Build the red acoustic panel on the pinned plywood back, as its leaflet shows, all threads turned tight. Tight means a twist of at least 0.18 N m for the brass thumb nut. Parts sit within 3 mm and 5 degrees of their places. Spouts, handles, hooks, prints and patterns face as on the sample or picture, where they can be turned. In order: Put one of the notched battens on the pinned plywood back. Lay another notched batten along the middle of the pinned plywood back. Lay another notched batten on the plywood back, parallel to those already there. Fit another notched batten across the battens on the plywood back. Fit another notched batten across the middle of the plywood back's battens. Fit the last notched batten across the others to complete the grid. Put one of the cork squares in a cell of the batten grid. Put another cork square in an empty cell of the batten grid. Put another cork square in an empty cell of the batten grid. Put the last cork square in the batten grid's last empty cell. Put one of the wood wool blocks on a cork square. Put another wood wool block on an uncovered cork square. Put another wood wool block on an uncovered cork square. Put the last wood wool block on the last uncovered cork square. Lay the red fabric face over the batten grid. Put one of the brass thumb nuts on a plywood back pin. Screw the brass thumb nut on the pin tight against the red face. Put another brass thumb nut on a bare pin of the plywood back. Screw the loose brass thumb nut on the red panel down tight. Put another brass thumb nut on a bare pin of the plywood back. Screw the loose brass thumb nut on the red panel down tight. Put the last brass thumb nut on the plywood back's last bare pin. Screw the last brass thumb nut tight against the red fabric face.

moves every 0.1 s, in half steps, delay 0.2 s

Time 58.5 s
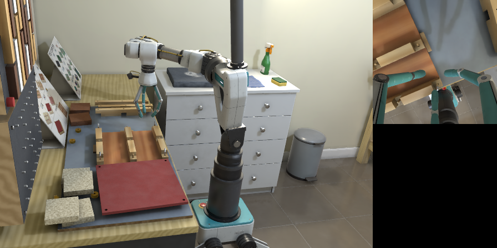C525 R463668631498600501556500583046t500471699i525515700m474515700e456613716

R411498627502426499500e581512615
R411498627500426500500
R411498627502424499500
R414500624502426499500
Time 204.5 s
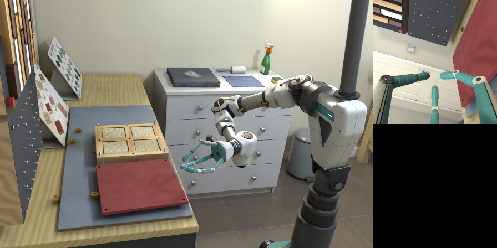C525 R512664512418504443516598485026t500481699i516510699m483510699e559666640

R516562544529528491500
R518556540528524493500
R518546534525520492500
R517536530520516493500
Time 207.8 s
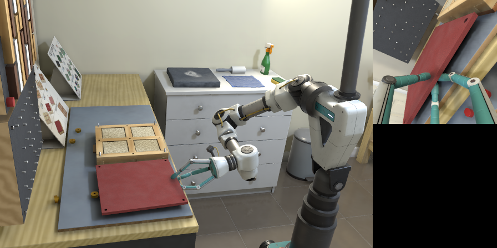C525 R504687523407525472524597507011t500483700i507505700m492505700e559673632

Rt500522492i475485486m525485486
Rt500534485i461477474m539477474
Rt500536483i458475471m542475471
Rt500535484
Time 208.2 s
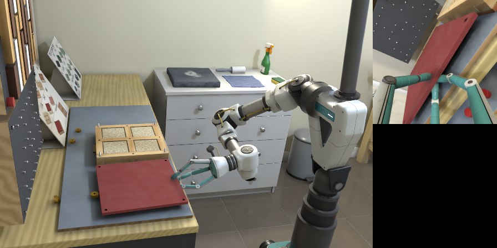C525 R504687523407525472524597507003t500486698i504503699m496503699e559673632

Ri458474471
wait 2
R502492499499500511500
R503486500494500521500
R503482500492500530500
R504478499490500532500
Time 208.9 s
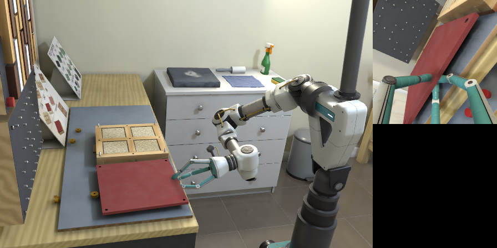C525 R504687523407523472522597507003t500487698i503504699m497504699e560674632

R504474499490500532500
R503466497492500528500
R503456497494498521500
R503446497496498517500i459475472
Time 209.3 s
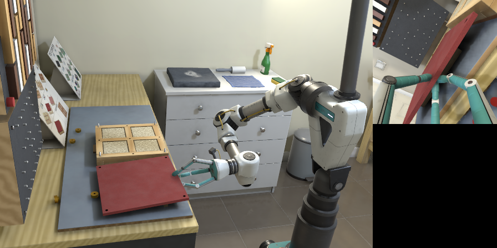C525 R504683523404506471506600502002t500486698i503503699m497503699e561675632

R503440497497500513500
R502442499498500510500
R502456499e490484501
hold
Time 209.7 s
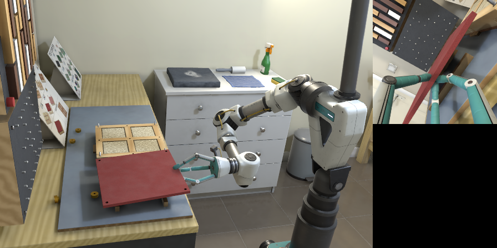C525 R504675523404498471498600500003t500486698i503503699m497503699e560674632

R503488500
hold
hold
hold
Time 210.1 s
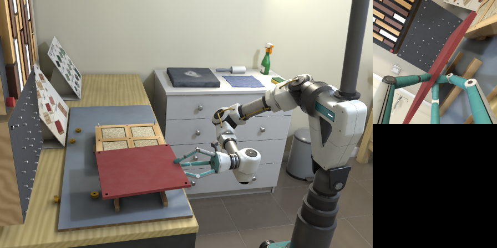C525 R504671523404497471497600499003t500486698i503503699m497503699e559673632

hold
R501496502501506502500
R499496508500512500500
R495496525500512500500
R490496547
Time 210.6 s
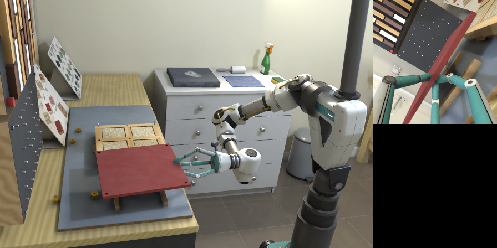C525 R503671524404497473497600500002t500486698i503503699m497503699e559673631

R482498575
R477498595
R475500607e530446613
R473498611
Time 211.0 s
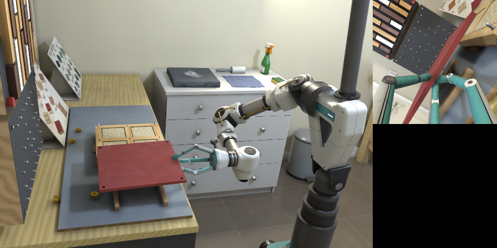C525 R501671533403498476498600500003t500486698i503503699m497503699e561671639

R471498612
R470498614
R470498614
R473500614
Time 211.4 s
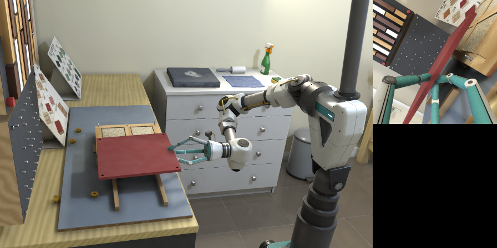C525 R496671551403497476497600500002t500486698i503503699m497503699e567662657

R471500612
R471498612
R471498612e560420578
R470498614
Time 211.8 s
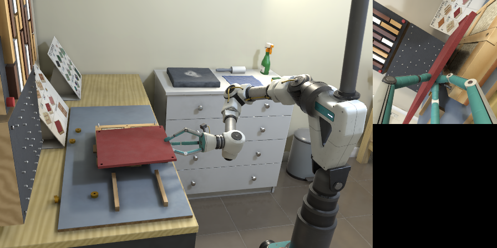C525 R492672568403497476497600500003t500486698i503503699m497503699e576651671

R471498612
R472498610
R476498596
R482498578
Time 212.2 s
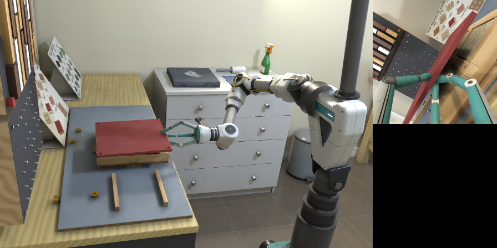C525 R487672586403497476497600500002t500486698i503503699m497503699e586640681

R490498550
hold
hold
R501496502
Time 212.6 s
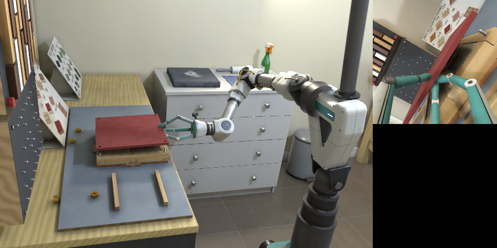C525 R485672596403497476497600500003t500486698i503503699m497503699e591634685

hold
hold
R501498494
R501502492
R501506489
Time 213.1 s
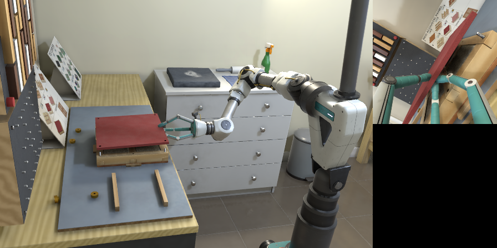C525 R484672597403497476497600500002t500486698i503503699m497503699e591634685

R503508487
R502504490
hold
hold
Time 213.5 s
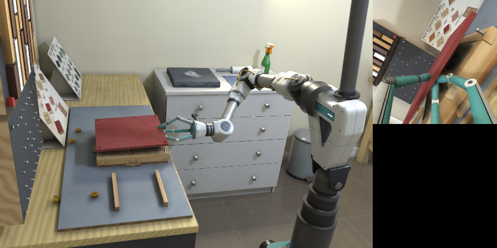C525 R484674595403497476497600500003t500486698i503503699m497503699e590636684

hold
R502500496
R503504495
R503506495
hold
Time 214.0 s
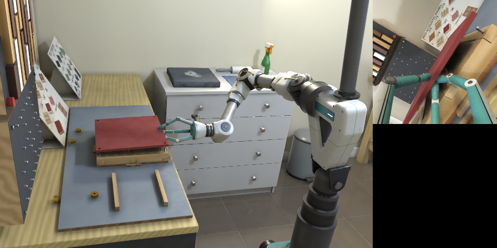C525 R484674595403497476497600500002t500486698i503503699m497503699e589636684

R504502499
R504500499
R503500500
hold
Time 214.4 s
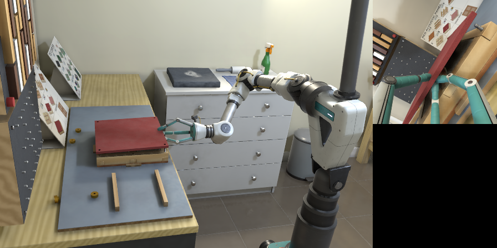C525 R484676594403497476497600500002t500486698i503503699m497503699e589637683

R500500497
hold
hold
R502498496
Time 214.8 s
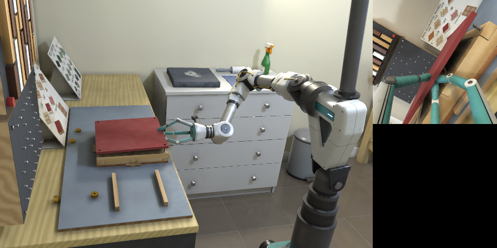C525 R484676595403497476497600500002t500486698i503503699m497503699e589637683

R502498496
R502500499500500500500
R502498499502500493500
R502494499504500489500
R502494499504500489500
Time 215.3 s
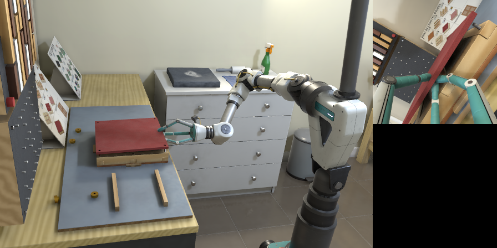C525 R484677594403498476498600500002t500486698i503503699m497503698e589637683

hold
hold
hold
hold
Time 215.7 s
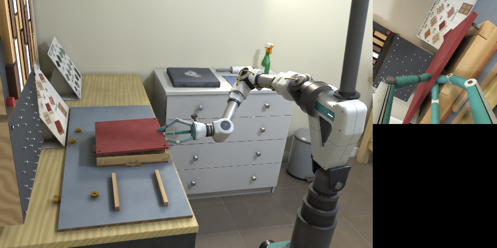C525 R484677594403504476504600501002t500486698i503503699m497503699e590636684

R502496499502500493500
R502496499504500486500
R502496499505500481500
R502496499506500479500
R502494499505500478500
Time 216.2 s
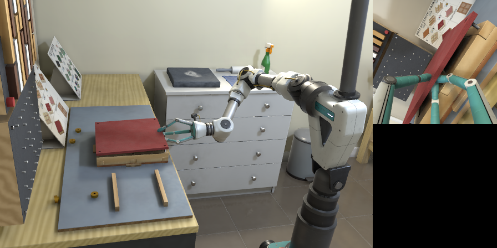C525 R484677595403508476508600503002t500486698i503503699m497503699e591634685

R500494497506500476500
R500494497506500476500
R500494497508498478500
R502496496504498483500
